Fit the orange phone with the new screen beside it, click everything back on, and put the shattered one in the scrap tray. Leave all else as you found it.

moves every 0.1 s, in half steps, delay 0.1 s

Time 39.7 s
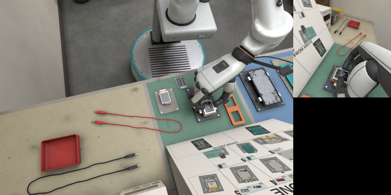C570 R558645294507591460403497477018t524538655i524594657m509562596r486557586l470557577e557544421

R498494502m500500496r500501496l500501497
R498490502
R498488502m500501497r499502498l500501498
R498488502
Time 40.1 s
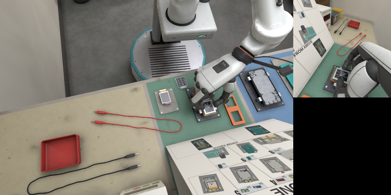C570 R558644294507591460403497477018t524538655i524594656m509562591r486559581l469559573e556544422

R500490500
R500488502m500501500r500502499
R500484502
R498482502
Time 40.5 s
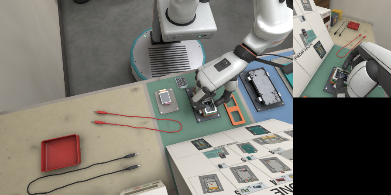C570 R558642294507591460403497477019t525539656i524594656m509563589r486560580l469559572e556544422

R500486502
hold
hold
hold
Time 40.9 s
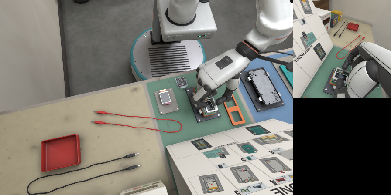C570 R558639294507591460403497477019t525539656i524594656m509564589r486561579l469559572e556544423

R508496514t501521491i503481491m500500499
R521492528t501517493i503485494
R538486548500498500500t500515494i502487495
R551488564t500513494i502489495
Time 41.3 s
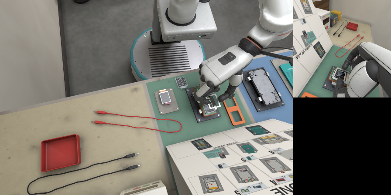C570 R563638300507591460403497477019t524539655i524595657m509564588r486561579l469559572e555543428

R562498574502498498500t500511495i501490495
R565512577i502491496
R553532565502498498500t500510496
R538550550t500509497i501492497
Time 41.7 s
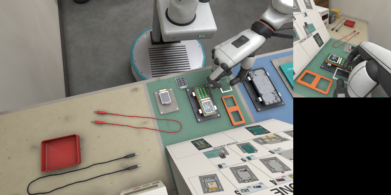C570 R575639314507591460403497476019t524539655i524595657m509564588r486561579l469559572e554542434

R520558526
R506554509
R500538502t501508497
R498520500t500506498i501494498
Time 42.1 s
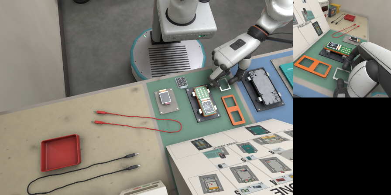C570 R579651319508591460403498475019t524539655i524595657m509564588r486561579l469559572e556542432

R498508502t500502499i500498499
Rt500499500i500501500
Ri500502500
Rt500498500i500503500
Rt500496500i500503500m500499506r500499502l500499502
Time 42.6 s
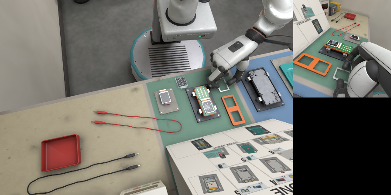C570 R579652319508592461403498475020t524538655i524596656m509564588r486561579l469559572e556542431

Rm500499508r500499506l501497508
Rm500499508r500498505l500499506
Rm500500509r500497509l500499503
Rm500500508r500499505l501498504
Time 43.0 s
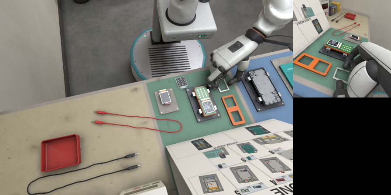C570 R579652319508592461403498475025t524535655i524599657m509563596r486560585l469557578e556542431

Rm500499506r500501505l502498504
Rm500499503r500500503l501499505
hold
Rr500499502l500500502
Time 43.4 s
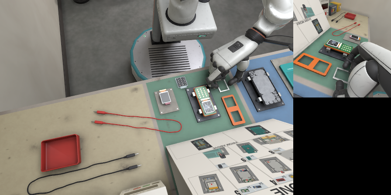C570 R579652319508592461403498475025t524534655i524599657m509562604r486559591l470555582e556542431

Rm500500501r500499502
R498496500
R498482500
R498464500t500504500i500497500
R489442494t500503499i500498499m500500499r500500499
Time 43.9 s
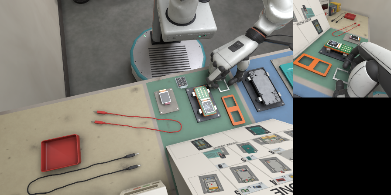C570 R579651319508592461403498475024t524534655i524599657m509561606r486557594l470555584e556542432

R475432483496500499500t500505499i500496499m500500497r500500497l501501498
R450450464490502498500t500500499i500499500m499500500r499500500l501500500
R427472446486502497500t500502499i500497499m500500499r500500499l500500499
R419498442484502497500t500499500i500500501m500500502r500500502l500500501
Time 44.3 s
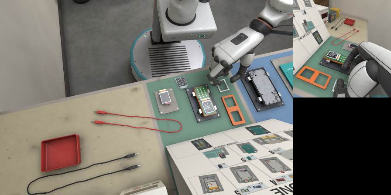C570 R573639314509590458403498476018t524538654i524595656m509561604r486557592l470556583e552542437

R424510447484504497500t500500501r500500501l500500501
R448518464488504500500t500499501
R469516480492502501500
R483512491
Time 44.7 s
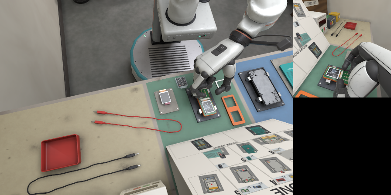C570 R558640303510586450403498477019t524538655i524595657m509561605r486557594l470555585e552542435

hold
hold
hold
R500510502
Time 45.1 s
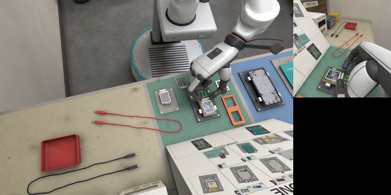C570 R556641301510585448403498477019t524538655i524595657m509561605r486557594l470555585e553542434

R500520502
R500520500
R500512500
R500506502
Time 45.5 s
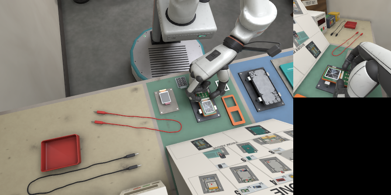C570 R556645301510585448403498477019t524538655i524595657m509561605r486557594l470555585e553542432

hold
hold
Rt500503500i500497499
Rt500509500i501491500
Rt500502500i500499500
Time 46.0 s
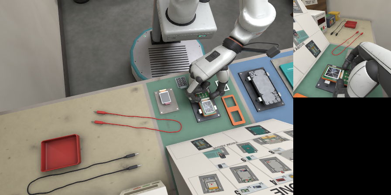C570 R556645302510585448403498477017t524539654i524594656m509561605r486557594l470555585e553542432

Rt500508497i501493496m500500498r500500498l501500498
Rt502517492i503484491m500499495r500500496l501500496
Rt502524489i504478488r500500496
Rm500500495r500500496l501501496
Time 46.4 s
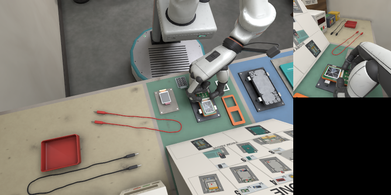C570 R556645302510585448403498477013t525542654i524592656m509561603r486557592l470555583e553542432

Rt502525489i504477488m500500495r500500496l501501496
Rr500501496
Rm500500496r500501496l500501497
Rm500500496r500501496l500501497
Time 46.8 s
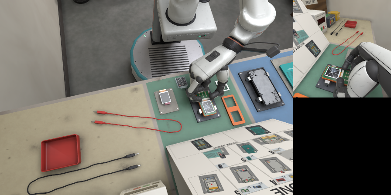C570 R556645302510585448403498477013t525542655i524592656m509561597r486557586l470556578e553542432

hold
Rm500501496r500501497l500501497
hold
Rm500502498r499502498l500501498
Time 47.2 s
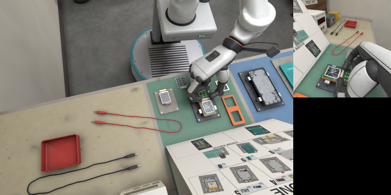C570 R556645302510585448403498477013t525542655i524592656m509561592r486558582l470558574e553542432

Rm500502498r499502498l500501499
R498498500
R498496500r500502499
R498494500
R498490500
R498488500
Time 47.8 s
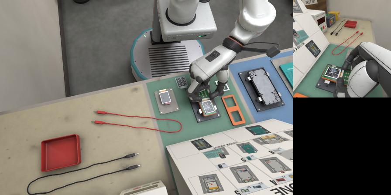C570 R556645302510585448403498477014t525542655i524591656m509564589r486561580l469559572e553542432

R500490500
R500494500t501521490i504480491m500501499r499501499l500501499
R500492502t501517492i503484493m500501497r499501497l500501498
R500484502t500513494i502489495
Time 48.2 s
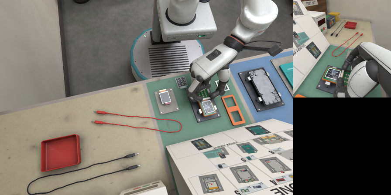C570 R556643301510585448403498477015t525542655i525591656m509564588r486561579l469560572e553542433

R500478500t500512495m500500499r500501499
R500484500m500500501r500500501l501499501
hold
hold
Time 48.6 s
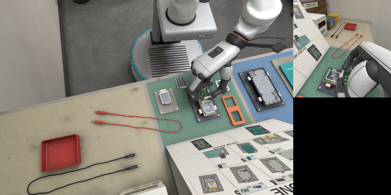C570 R556640301510585448403498478015t524542655i525591657m509565587r486562578l468560571e552542434

R503496515t501510495i502491496m500499501
R512492535t500508496i501493497
R522488557t500506497i501495498
R529488574m500500501
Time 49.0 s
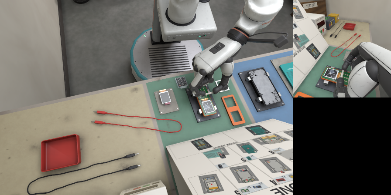C570 R558639306510585448403497478015t524542655i525591657m509564588r486561579l469559572e552542437

R535496588
R534512590
R529534573502500498500
R519552550
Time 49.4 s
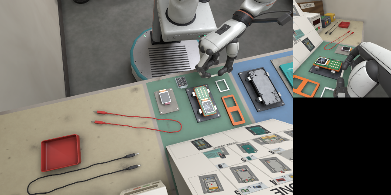C570 R566639325509584447403497478015t524542655i525592657m509564589r486561579l469559572e545542449

R509558526
R502552509
R500536500t500505498i500496498
R498522500t500504499i500497499
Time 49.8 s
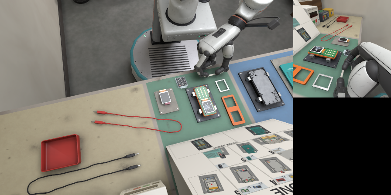C570 R568651330510585448403498478015t524542655i525592657m509564589r486561579l469559572e546542447

R498508500t500501500i500499500
Rt500499500i501500500
Ri500501500
Rt500498500i500502500
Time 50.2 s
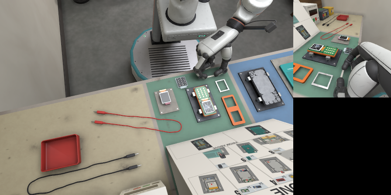C570 R568653329510585448403498478015t524542655i525592657m509564589r486561579l469559572e547542446

hold
Rt499498500
Rt499498500i500501500
Rt499498501
Rt499498501
Rt499498501
R500498502
R500486502t499498501r501500500l499500500
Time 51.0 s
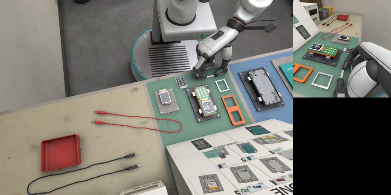C570 R568653330510585448403498478018t524540654i525594657m509564589r486561579l469559572e547542446

R498468500t499496500i500502500
R498444491502500500500t500498500m500499506r501498505l500498505
R493434480i499501500m500499508r499498505l501499504
R487444451506500501500t500501500m500499508r499497510l502499506
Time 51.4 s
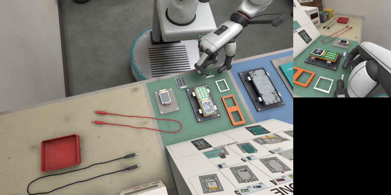C570 R568644328510585449403498478022t523536655i525596657m509563592r487560582l468558574e545542449

R478462419508500503500m500500508r499499506l502496505
R473482402509500504500t500501500m500499508r500500505l502497505
R473496404508500503500r500500503l501499506
R474508412508502503500m500500503r500500503
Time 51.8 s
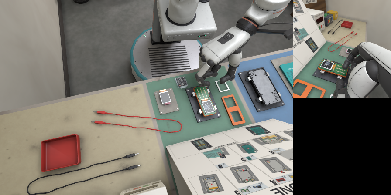C570 R563637311509589455403498477020t523537655i524596657m509562603r486558590l470555581e550542441

R476514418506502503500r500500503l500500502
R483514438504500503500m500500501r500499502l500500501
R489510461
R493504482r500499501
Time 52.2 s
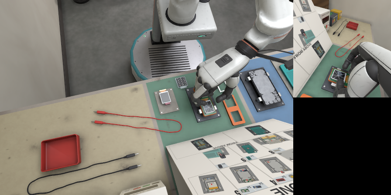C570 R558641296507592460403498477020t523537655i524596657m509562605r486558593l470555584e556543425

hold
hold
R500498502500500500500
hold
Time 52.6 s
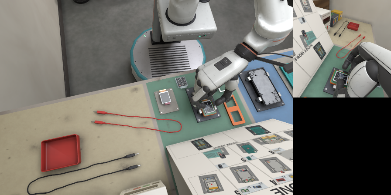C570 R558641294507591459403497477020t523537655i524596657m509562605r486557594l470555585e556544423

hold
R500510502
R500520502
R500518500
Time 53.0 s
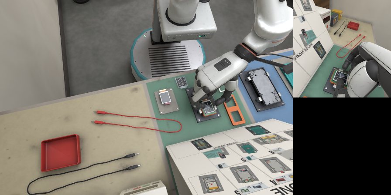C570 R558643294507591460403497477020t523537655i524596657m509562605r486557594l470555585e556544422

R500512500
R500506502
hold
hold
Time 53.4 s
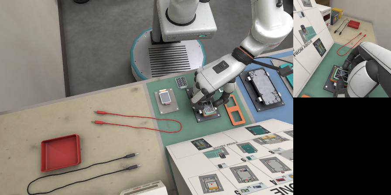C570 R558645294507591460403497477020t523537655i524596657m509562605r486557594l470555585e557544421

Rt501503500i501497500
Rt501508500i501491500
Rt501512500i502488500
Rt500499499i500499499
Rt500500498i500498497m500500498r500500498l501500498
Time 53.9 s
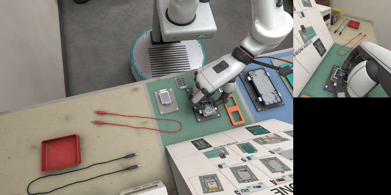C570 R558645294507591460403497477013t524542656i525591658m509562605r486557594l470555585e557544421

Rt500502497i500497496m500499495r500500496l501501496
Rr500500496
Rt501505499i501496499m500500495r500500496l501501496
Rm500500495r500500496l501501496
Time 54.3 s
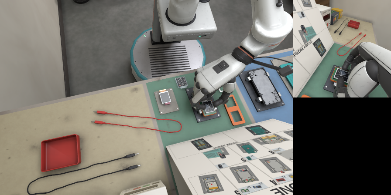C570 R558645294507591460403497477013t524541654i525591656m509561601r486557590l470556581e557544421

Rr500501496
Rm500500496r500501496l500501497
R498496500m500500496r500501496l500501497
R498488502
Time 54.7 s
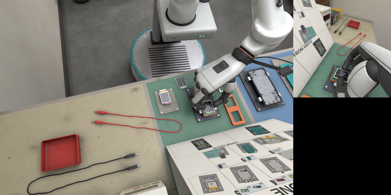C570 R558645294507591460403497477013t525542655i525591656m509561596r486558585l470557577e557544421

R500480502m500501496r499501496l500501497
R500474502
R500474502
R500484502m500502498r500502499l500501499
